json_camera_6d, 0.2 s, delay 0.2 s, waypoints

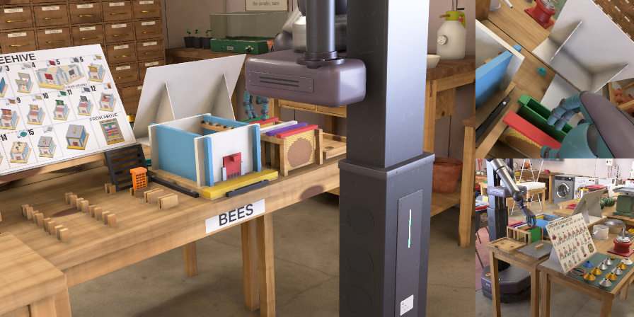R 59 -129 1753, 4 96 27, -65 -18 74, 30, tips 15 24 125, 24 69 125, 7 69 125, -10 40 66, -21 39 59. Base. Camera 501, -5 -96 -28
{"arm": {"position": [0.059, -0.129, 1.753], "rotation": [-0.756, 0.209, -0.620, -0.653, -0.178, 0.736], "gripper": 0.030, "thumb": [0.015, 0.024, 0.125], "index": [0.024, 0.069, 0.125], "middle": [0.007, 0.069, 0.125], "ring": [-0.010, 0.040, 0.066], "little": [-0.021, 0.039, 0.059]}, "base": [0.000, 0.000, 0.000]}

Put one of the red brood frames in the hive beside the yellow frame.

{"arm": {"position": [0.059, -0.127, 1.751], "rotation": [-0.756, 0.210, -0.619, -0.653, -0.179, 0.736], "gripper": 0.030, "thumb": [0.015, 0.025, 0.124], "index": [0.024, 0.069, 0.125], "middle": [0.006, 0.070, 0.125], "ring": [-0.010, 0.040, 0.066], "little": [-0.021, 0.039, 0.059]}, "base": [0.000, 0.001, 0.000]}
